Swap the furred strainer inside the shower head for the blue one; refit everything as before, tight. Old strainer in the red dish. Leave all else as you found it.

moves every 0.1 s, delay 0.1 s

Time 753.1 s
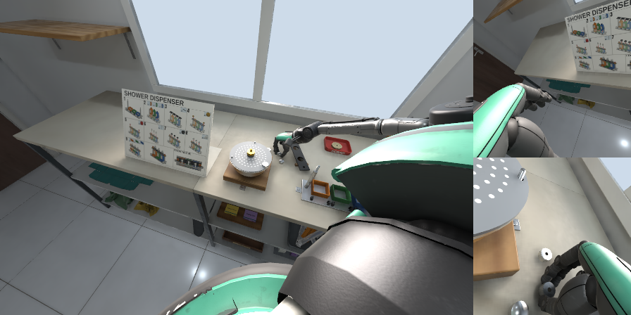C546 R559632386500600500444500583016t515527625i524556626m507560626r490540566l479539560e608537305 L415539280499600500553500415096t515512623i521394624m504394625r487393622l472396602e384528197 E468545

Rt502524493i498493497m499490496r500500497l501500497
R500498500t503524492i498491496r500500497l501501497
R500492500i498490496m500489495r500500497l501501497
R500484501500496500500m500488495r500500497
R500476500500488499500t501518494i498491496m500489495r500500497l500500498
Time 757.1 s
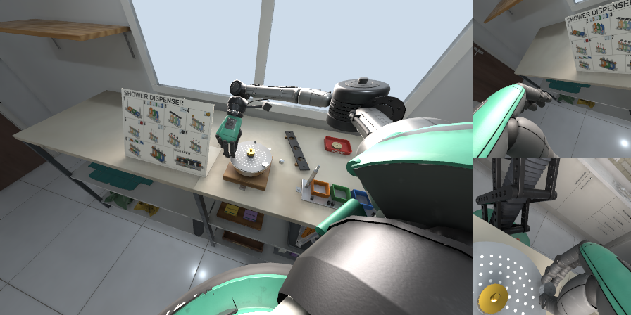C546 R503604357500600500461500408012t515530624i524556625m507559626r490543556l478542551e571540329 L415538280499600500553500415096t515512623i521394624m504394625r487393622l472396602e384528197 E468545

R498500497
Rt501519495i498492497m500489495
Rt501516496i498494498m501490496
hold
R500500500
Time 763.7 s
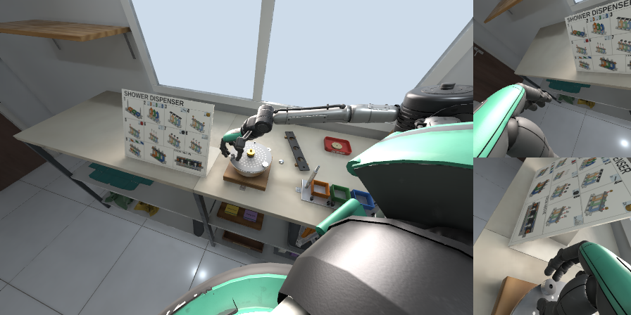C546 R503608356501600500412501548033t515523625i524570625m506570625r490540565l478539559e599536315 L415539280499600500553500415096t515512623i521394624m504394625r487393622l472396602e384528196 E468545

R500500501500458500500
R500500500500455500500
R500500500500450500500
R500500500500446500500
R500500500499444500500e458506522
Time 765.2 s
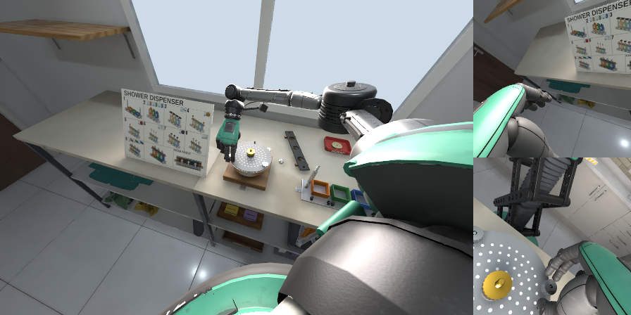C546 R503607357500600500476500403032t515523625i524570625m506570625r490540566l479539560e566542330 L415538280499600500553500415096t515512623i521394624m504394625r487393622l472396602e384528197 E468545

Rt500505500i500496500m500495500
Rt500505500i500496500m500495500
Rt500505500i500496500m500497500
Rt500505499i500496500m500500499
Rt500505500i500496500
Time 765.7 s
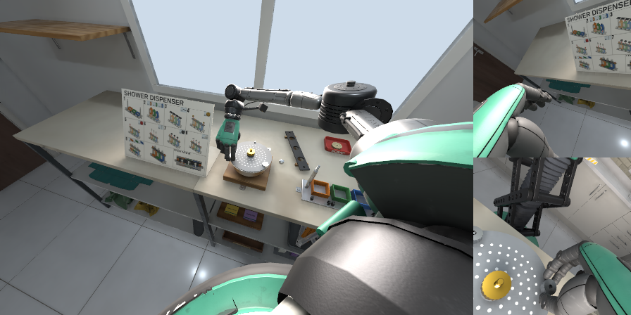C546 R503607357500600500476500403018t515531625i524564625m506564626r490540566l479539560e566542330 L415538280499600500553500415096t515512623i521394624m504394625r487393622l472396602e384528197 E468545

Rt500500499i500496500
Rt500501500i499500500m500499500
Rt500509497i499496498m500495498r500500499l500500499
Rt501517494i498493497m499491497r500500497l500500497
Rt502521492i498490497m499490496
R500500500500505500500r500500497l501500497e503496500
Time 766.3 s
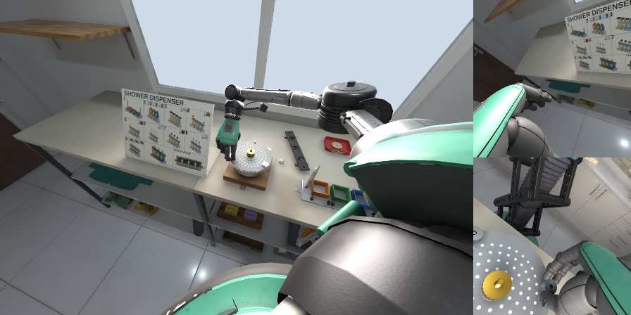C546 R503608357500600500476500403014t515534624i524561625m506564625r490540565l479539559e566542330 L415538280499600500553500415096t515512623i521394624m504394625r487393622l472396602e384528197 E468545

R500500499500513500500r500500497
R500500499500528500500m500490496l501501498
R500500500501543501500r500500497l500500498
R500500500501553501500
R500500500500557501500t501519493r500501497l500500498e546492481
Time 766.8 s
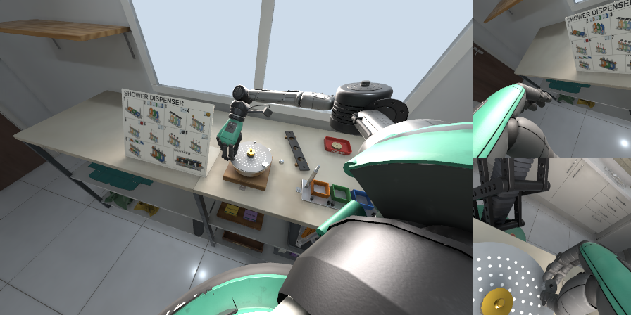C546 R503608357501600500444501417013t516535624i523561625m506564625r490540560l479540555e575541328 L415539280499600500553500415096t515512623i521394624m504394625r487393622l472396602e384528196 E468545

R499500500500557501500
R499500501501555501500
R499500501501551501500r500501498l500501498
R499500501500546501500
R499500502500542501500
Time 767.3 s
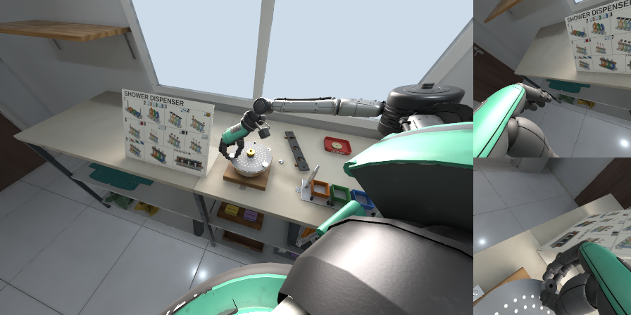C546 R503608357501600500400501498013t516535624i523561625m506564625r490541557l479540552e595537318 L415539280499600500553500415096t515512623i521394624m504394625r487393622l472396602e384528197 E468545

R499500501500539501500r500502499l500501499
R499500501500538500500
R499500501500541500500
R499500502500544500500
R499500502501549500500
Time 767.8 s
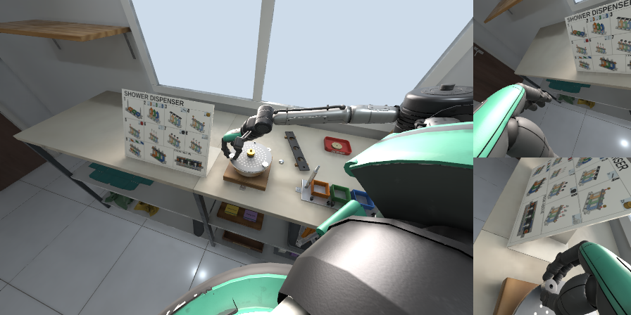C546 R503608356501600499422501563013t516535624i523560625m506564625r490543556l478542550e599537315 L415539280499600500553500415096t515512623i521394624m504394625r487393622l472396602e384528197 E468545

R500500503501553500500
R500500503501556500500
R500500503500558500500e457511524
R501500503500558499500
R501500503500558499500e450508520
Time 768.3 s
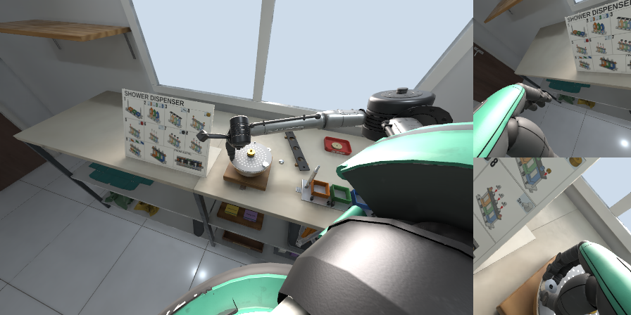C546 R502608357499600500502500600013t516534624i523560625m506563625r490543556l478542550e586542323 L415539280499600500553500415096t515512623i521394624m504394625r487393622l472396602e384528197 E468545

R502500503500558499500t500520493i499492497m500492497
R502500503500557499500
R502500502500541499500
R502500501499520499500
hold
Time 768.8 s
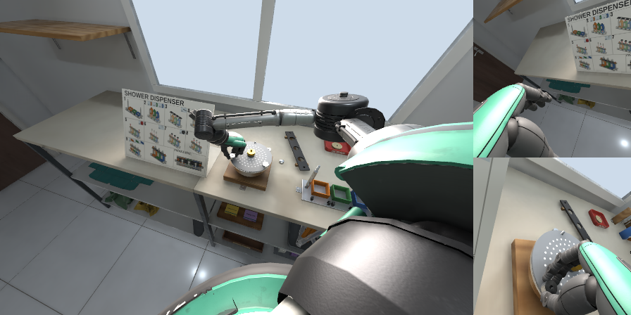C546 R502608357500600501581500559013t514533624i523559625m506563625r490543556l478542550e565548329 L415539280499600500553500415096t515512623i521394624m504394625r487393622l472396602e385528197 E468545

R503500500499501500500
hold
R502500501t502514495i499496498m500495498
R501500501500498500500t500503499i500499500m500499500
R501500500500494500500t500499500i500501500m500501500e503495501
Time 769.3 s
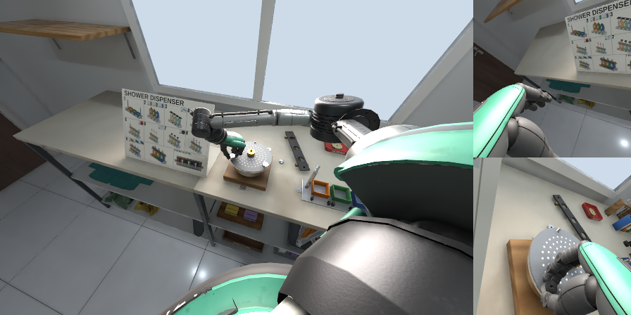C546 R502608357500600500584500555013t514533624i523559624m506563625r490543556l478542550e564548329 L415539280499600500553500415096t515512623i521394624m504394625r487393622l472396602e385528196 E468545

R501500500499487500500t500499500i500502500m500501500
R500500500499478500500t500499500i500502500m500502500
R500500499499463500500t500499500i500503500m500503500
R501500499500451500500t500493500i500507501m500507500r500499502l500499501
R501500498500444500500t500491499i500508500r500498506l501498505e546485486
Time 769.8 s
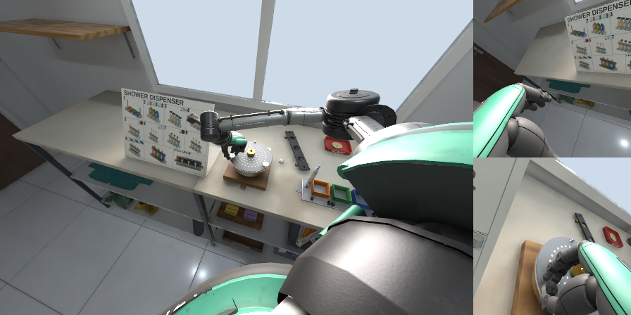C546 R502608357500600500556500583020t514529625i523562625m506567625r490543556l478542550e570545328 L415538280500600500553500415096t515512623i521394624m504394625r487393622l472396602e385528196 E468545

R501499498500443500500t500492499i500506500m500502500r500499504l500499504
R501499498499443500500t501498500i500503500r500497504l501498504
R501500498499443500500m500499500r500498504l500499504
R501500499500445501500l501499504
R501500500500448501500t500501500
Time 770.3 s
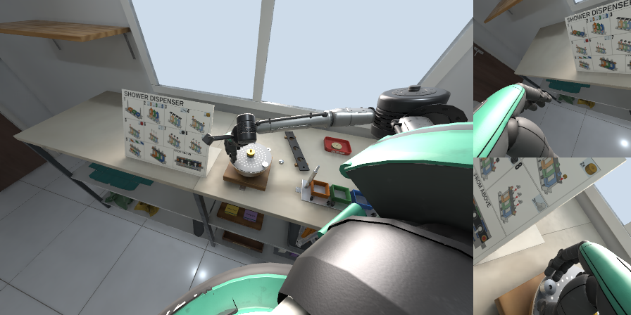C546 R502608357501600499463501593033t515522624i523570625m506570625r491539563l478539557e592540320 L415539280499600500553500415096t515512623i521394624m504394625r487393622l472396602e384528196 E468545

R501500500500453501500r500500502
R500499501500457501500r500501501l500500501
R501499501500460501500r500501501
R500499502500461501500
R500499502500460501500
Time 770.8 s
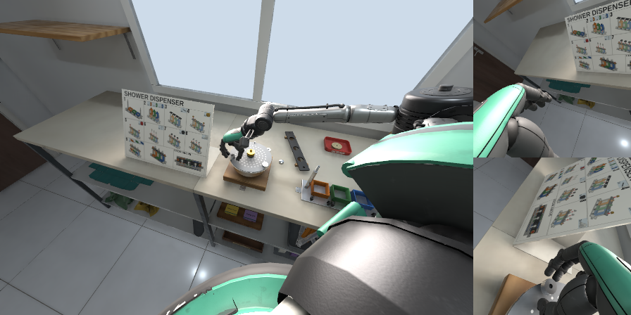C546 R503609356502600500408501540032t515523624i523570625m506570625r491540565l479539559e599537315 L415539280499600500553500415096t515512623i521394624m504394625r487393622l472396602e384528196 E468545

R500499501500459501500e486500511
R501500501500456500500
R501499501500451500500
R500500500499446499500
R500500500499444500500
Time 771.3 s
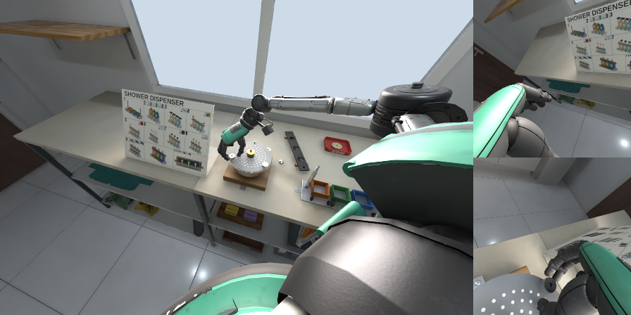C546 R503608357500600500407501464032t515523624i523570625m506570625r491540565l479539560e591538320 L415539280499600500553500415096t515512623i521394624m504394625r487393622l472396602e384528196 E468545

R500500500500443500500e453505521
R500500500500443499500
R500498501500450499500
R500499500500469499500
hold
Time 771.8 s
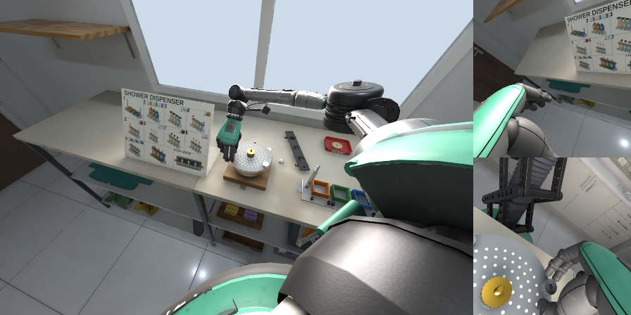C546 R503608357499600500472499404032t515523624i523570625m506570625r491540565l479539560e569541329 L415538280499600500553500415096t515512623i521394624m504394625r487393622l472396602e385528196 E468545

hold
hold
Rt500501500m500499500
Rt500505500i500496500m500495500
hold
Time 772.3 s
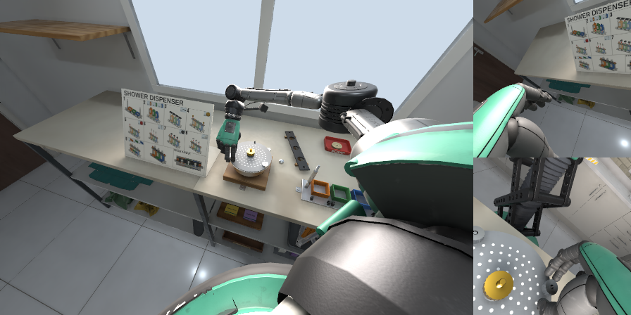C546 R503608357500600500476500403031t515523624i523570625m506569625r491540565l479539560e566541330 L415538280499600500553500415096t515512623i521394624m504394625r487393622l472396602e384528197 E468545

Rt500504500i500496500m500495500
Rt500504500i500496500m500495500
Rt500504500i500496500m500501500
Rt500504500i500496500m500501500
Rt500504500i500496500
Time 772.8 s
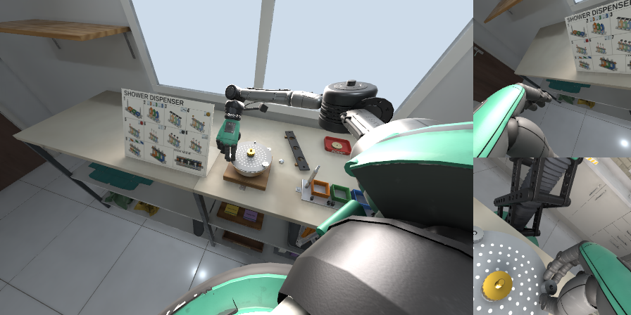C546 R503608357500600500476500403019t515531624i523563625m506566626r491540565l479539560e567541330 L415538280499600500553500415096t515512623i521394624m504394625r487393622l472396602e384528197 E468545

Rt500504500i500496500
Rt500502500i501500500
Rt500505499i500498499m500496499
Rt501511496i499494498m500493497r499501498l500500498
Rt501514495i498493498m499492497r500500497l501500497
R500500500500506500500r500500497
R500499500500514500500t501514496i499493498m499492498r500500497l501501497
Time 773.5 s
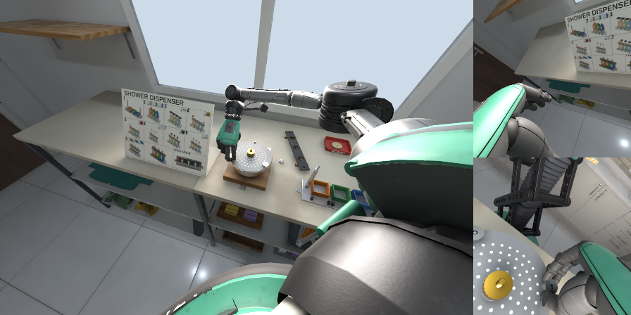C546 R503608357500600500476500403013t515534624i524560625m506565625r490541564l479539558e567541330 L415538280499600500553500415096t515512623i521394624m504394625r487393622l472396602e384528196 E468545

R500499500500530500500r500500497e525497494
R500500500500545500500m500492497r500500497l500500498
R500500500501554501500r500500497l500500498
R500500500501556501500t502516494i498492497m500490496l500500498
R500500501501556501500t502518493i498490497r500501498l500501498e543490478
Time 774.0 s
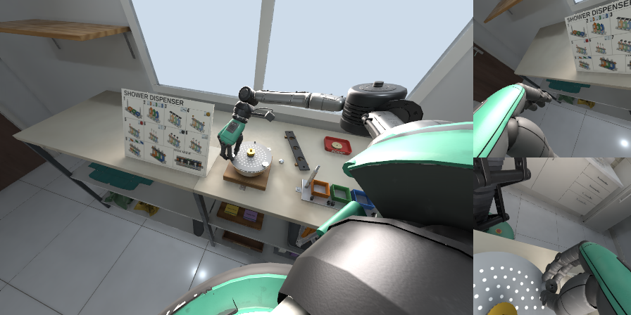C546 R503608357501600500427501431013t515535624i524560625m506565625r490540559l479539554e581540326 L415538280499600500553500415096t515512623i521394624m504394625r487393622l472396602e384528197 E468545

R499500501500556501500t502519492i498490496m500489495l500501498
R499500501500552501500t501519493r499501498
R499500501501546501500m500489496r499501499l500501499
R499499502501541501500
R500499501500538501500
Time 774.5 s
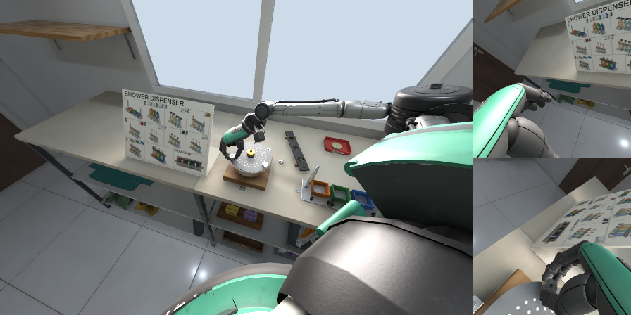C546 R503609357501600499401501515012t516535624i525559625m507564625r490541557l478541551e597537316 L415539280499600500553500415096t515512623i521394624m504394625r487393622l472396602e384528197 E468545

R500499501500538501500m499490496r500502499
R499500501500541500500
R499499502500544500500
R500499502501549500500
R500500503501554500500
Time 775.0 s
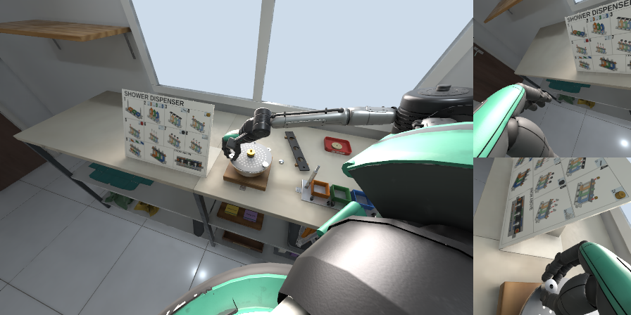C546 R503609356500600499434501575012t516534624i525559625m506564625r490543556l478541551e598538315 L415539280499600500553500415096t515512623i521394624m504394625r487393622l472396602e384528197 E468545

R500500503501557500500
R500499503500558500500
R501500503500558499500e452509523
R501500503500558499500
R502499503500557499500e452508515
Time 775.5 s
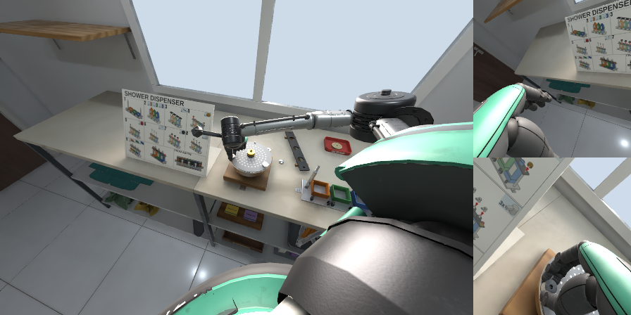C546 R502609357499600500524501597012t516534624i524558625m506563625r490543556l478541551e581544325 L415539280499600500553500415096t515512623i521394624m504394625r487393622l472396602e385528197 E468545

R502499502500556500500
R502499502500540499500
R502500501
R502499500499504500500
hold
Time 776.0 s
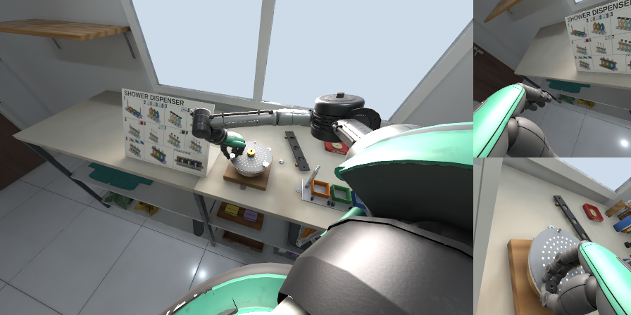C546 R502608357500600501584500555012t515533624i524558624m506563625r490543556l478541551e564548329 L415539280499600500553500415096t515512623i521394624m504394625r487393622l472396602e385528196 E468545

hold
R501500500499498499500t501513496i499496499m500495498
R501500500499496499500t500502500i500499500m500499500
R501500500500489500500t500499500i500501500m500501500
R501500500500480500500t500499500i500501500m500501500
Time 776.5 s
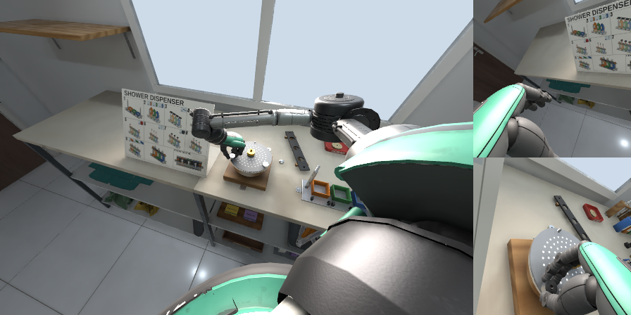C546 R502608357500600500583500556014t515533625i524559625m506564625r490543556l478541551e564548329 L415539280499600500553500415096t515512623i521394624m504394625r487393622l472396602e385528196 E468545

R500500499499465500500t500499500i500502500m500502500e525488497
R501500499499453500500t499498500i500503500m500503500
R501500498499445500500t499492499i500508500m500507500r500498502l500499502
R501500498499443500500t499491499i500509500r500499504l500499503
R501500498500442500500t499494499m500503500r500498507l501497504
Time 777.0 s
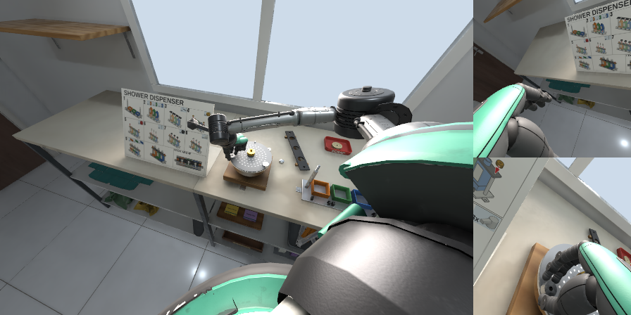C546 R502608357500600500534500594023t516528625i524563625m506568625r490543556l478541551e578543326 L415538280500600500553500415096t515512623i521394624m504394625r487393622l472396602e385528196 E468545

R501500498500443501500t500498500l501499505e543485477
R501500498500445501500t500501500m500499500r500500503
R501499499499447501500r500500502l500501503
R501500500499451501500i499501500r500500502l500500502
R501499501500456501500
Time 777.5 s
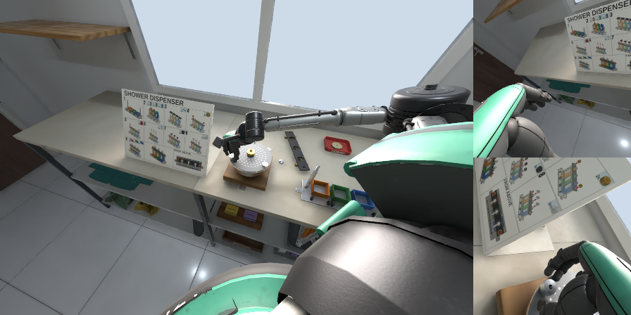C546 R503608356501600499442501582032t515523624i524570625m506570625r490541563l479539558e597537316 L415538280499600500553500415096t515512623i521394624m504394625r487393622l472396602e384528197 E468545

R500499501500460501500r500500501
R500499502500461501500r500499501
R500499502500460501500
R501499501500458501500
R501499500500456500500
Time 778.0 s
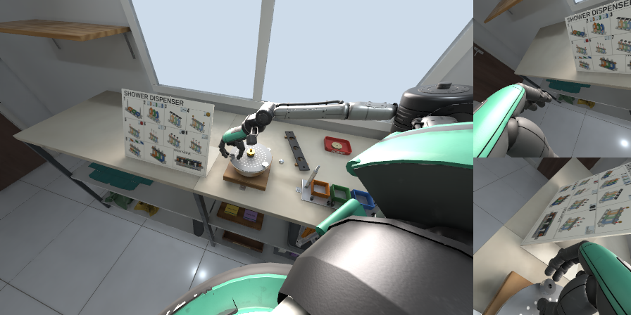C546 R503608357501600500403501523033t515523624i523570625m506570625r490540566l478539559e598537316 L415538280499600500553500415096t515512623i521394624m504394625r487393622l472396602e384528196 E468545

R500500500500451500500
R500500500500446500500e465507521
R500500500499443500500
R500499501500443499500
R499500500500443499500e449504519
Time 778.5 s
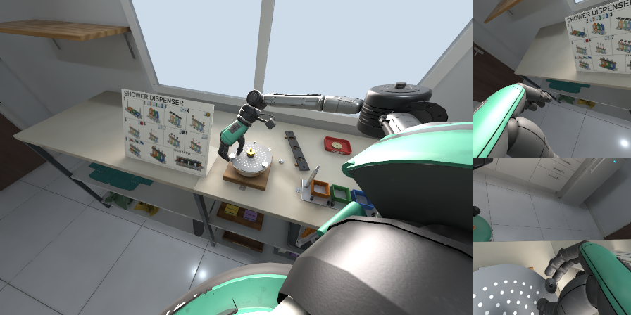C546 R503608357500600500420500440033t515523624i523571625m506570625r490540566l478539559e584540324 L415538280499600500553500415096t515512623i521394624m504394625r487393622l472396602e384528196 E468545

R500500500500448499500
R500499500500467499500
R501499500500487499500
hold
hold
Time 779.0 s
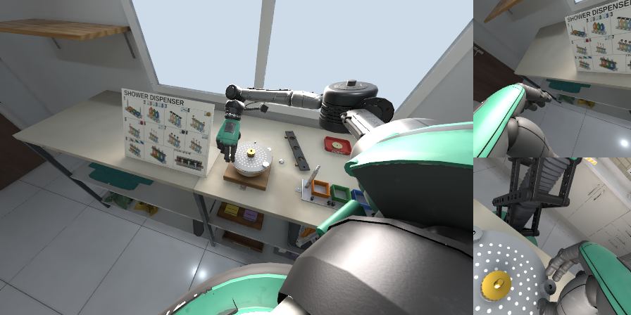C546 R503608357500600500476500403033t515523624i523571625m506570625r490540566l478539559e567541330 L415538280499600500553500415096t515512623i521394624m504394625r487393622l472396602e385528196 E468545

Ri500501500
Rt500504500i500497500m500495500
hold
R500500500t500504500m500495500
Rt500503500i500497500m500495500
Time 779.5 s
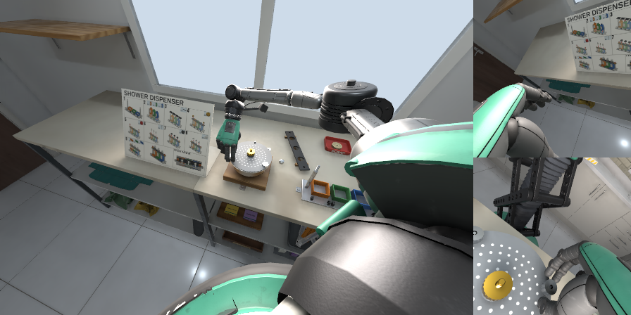C546 R503608357500600500476500403027t515526624i523568625m506566625r490540566l478539559e567541330 L415538280499600500553500415096t515512623i521394624m504394625r487393622l472396602e384528197 E468545

Rt500503501i500497501m500499500
Rt500503500i500497500
Rt500504500i500496500
Rt500505500i500495500
hold
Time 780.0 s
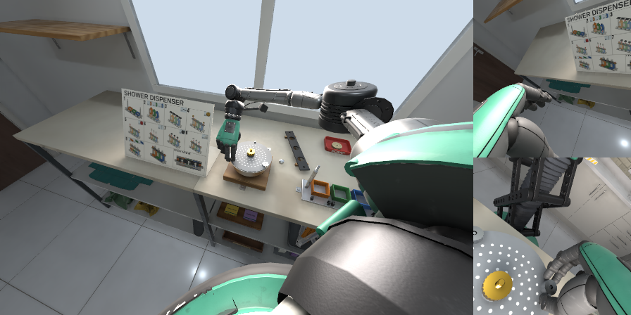C546 R503608357500600500476500403019t515530624i523564625m506565626r490540566l478539559e567541330 L415538280499600500553500415096t515512623i521394624m504394625r487393622l472396602e384528197 E468545

Ri500495500
R500500500t500502499i500499499m500498499
Rt501510497i499496498m500494498r500500499l501500499
Rt502518493i499492497m500491496r500500497l501500497
Rt502522492i498490497m499489496
R500500500500505500500t502520492r500500497l501500497
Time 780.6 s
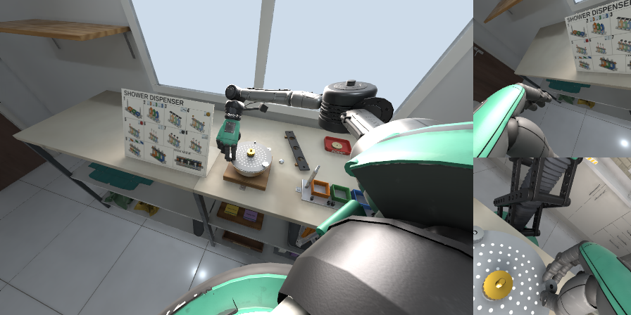C546 R503608357500600500476500403013t515534624i524560625m506565625r490540564l479539557e566541330 L415538280499600500553500415096t515512623i521394624m504394625r487393622l472396602e384528196 E468545

R500500500500513500500r500500497
R500500499501528500500l500500498
R500500499501543500500r500500497l500500498e538495489
R500500500500553501500
R500500500500556501500t501519493r500501497l500501498
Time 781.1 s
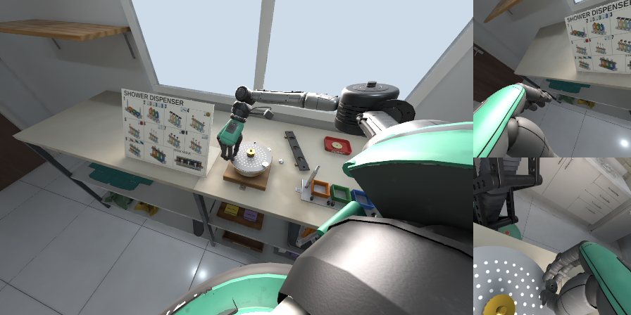C546 R503608357501600500436501423012t516535624i523560625m505564625r490540560l479539554e575541328 L415539280499600500553500415096t515512623i521394624m504394625r487393622l472396602e384528197 E468545

R499500501501556501500
R499500501501554501500
R499500501501550501500r500501499l500501499
R499500502500545501500
R499499502500541501500
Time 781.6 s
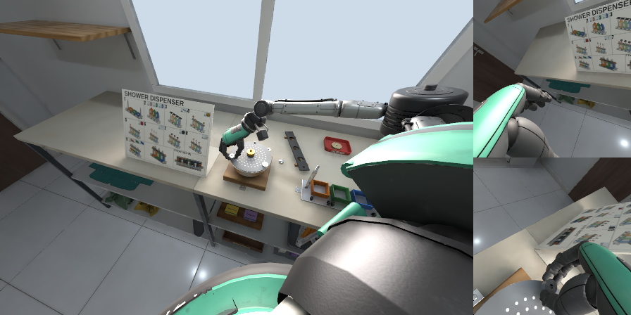C546 R503608356501600500400501505013t516535624i523560625m505564625r490541557l478541552e595538318 L415539280499600500553500415096t515512623i521394624m504394625r487393622l472396602e384528197 E468545

R499499502500539501500t500519493r499501499l500501499e508494494
R499500501500539500500
R499500501500540500500
R499500502501543499500
R499500502501548499500
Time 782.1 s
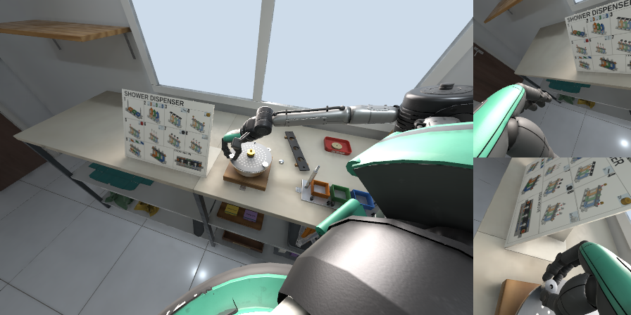C546 R503609356500600499426501567012t516535624i523560625m505564625r490542556l478542551e599536315 L415539280499600500553500415096t515512623i521394624m504394625r487393622l472396602e384528197 E468545

R499500503500553500500
R500500503500557500500
R500500503501558500500
R501500503501558499500
R501500503500558499500e451509520
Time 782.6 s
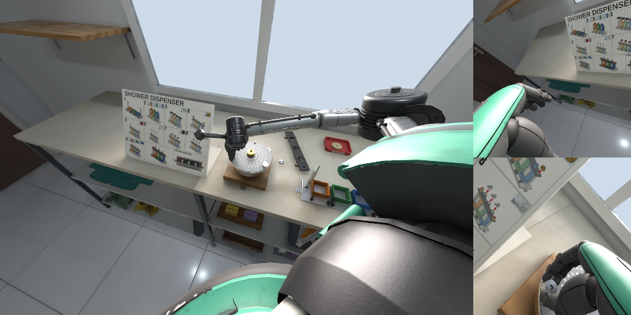C546 R502609357499600500520500598013t516534624i523559625m505563625r490542556l478542551e582543325 L415539280499600500553500415096t515512623i521394624m504394625r487393622l472396602e385528197 E468545

R501500503500558500500t499520493r500501500
R502500502500557499500
R502500501499543499500
R502500500499522499500t501522492i499493497m501492496
hold
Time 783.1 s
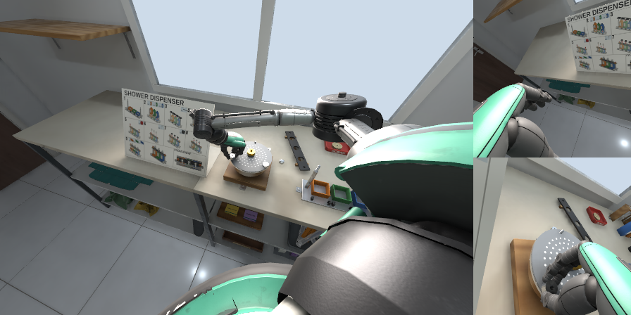C546 R502608357500600500583500556013t514533624i523558625m505563625r490543556l478542551e565548329 L415538280499600500553500415096t515512623i521394624m504394625r487393622l472396602e385528196 E468545

hold
hold
R501500500499499500500t501515495i499495498m499493498
R501500500499496500500t500504499i500498500m500498500
R501500500499489500500t500499500i500501500m500501500
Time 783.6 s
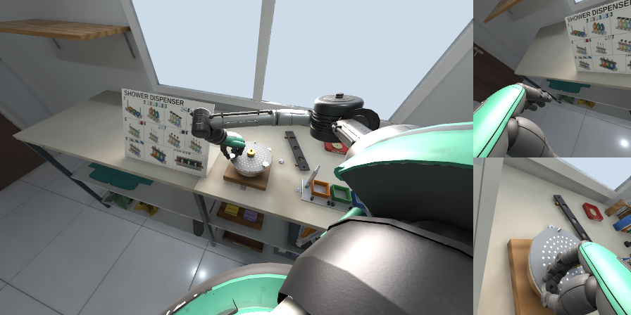C546 R502608357500600500583500555013t513533624i523559625m506564625r490543556l478542551e564548329 L415538280499600500553500415096t515512623i521394624m504394625r487393622l472396602e385528196 E468545

R501500500500480500500t500499500i500501500e513492499
R501500499500465500500t500499500i500502500m500502500
R501500499500452500500t499498500i500503500m500503500
R501500498499445500500t499493500i500507500m500506500r500499502l500499501
R501500498499443500500t500491499i500508500m500506500l500498504e548485483
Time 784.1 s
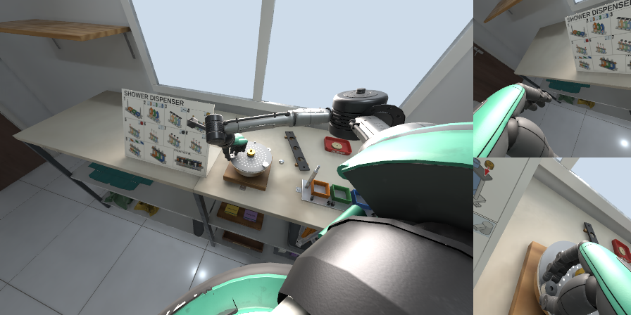C546 R502608357500600500534500594023t514528625i523563625m507568625r490542557l478542551e578544326 L415539280499600500553500415096t515512623i521394624m504394625r487393622l472396602e385528196 E468545

R501499499500443500500t501494499i500507500m500503500r500498506l501497504
R501500498500443500500t501498500m499500500r500499504l501499505
R501499499500445501500m500499500
R501500499500447501500r500500502l500500503
R501499500500451501500r500500502l501499502
